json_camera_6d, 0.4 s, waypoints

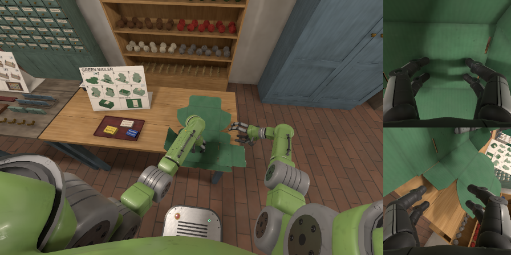R 265 33 865, -69 2 72, -52 -70 -49, 80, tips 19 -48 147, 18 48 147, -18 48 147, -18 -47 147. L 18 127 872, 0 56 83, -99 -11 7, 69, tips 18 43 146, 18 -42 147, -18 -45 147, -18 43 147. Base. Camera 808, 0 -57 -82
{"right": {"position": [0.265, 0.033, 0.865], "rotation": [-0.496, 0.714, -0.494, -0.522, -0.699, -0.488], "gripper": 0.080, "thumb": [0.019, -0.048, 0.147], "index": [0.018, 0.048, 0.147], "middle": [-0.018, 0.048, 0.147], "ring": [-0.018, -0.047, 0.147]}, "left": {"position": [0.018, 0.127, 0.872], "rotation": [-0.130, 0.818, -0.560, -0.991, -0.106, 0.075], "gripper": 0.069, "thumb": [0.018, 0.043, 0.146], "index": [0.018, -0.042, 0.147], "middle": [-0.018, -0.045, 0.147], "ring": [-0.018, 0.043, 0.147]}, "base": [0.000, 0.000, 0.000]}

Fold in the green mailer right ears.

{"right": {"position": [0.232, 0.020, 0.895], "rotation": [-0.489, 0.717, -0.497, -0.524, -0.697, -0.490], "gripper": 0.080, "thumb": [0.019, -0.047, 0.147], "index": [0.018, 0.048, 0.147], "middle": [-0.018, 0.048, 0.147], "ring": [-0.018, -0.048, 0.147]}, "left": {"position": [0.017, 0.132, 0.877], "rotation": [-0.130, 0.814, -0.566, -0.992, -0.107, 0.074], "gripper": 0.073, "thumb": [0.018, 0.043, 0.146], "index": [0.018, -0.045, 0.148], "middle": [-0.018, -0.043, 0.147], "ring": [-0.018, 0.042, 0.147]}, "base": [0.000, 0.000, 0.000]}
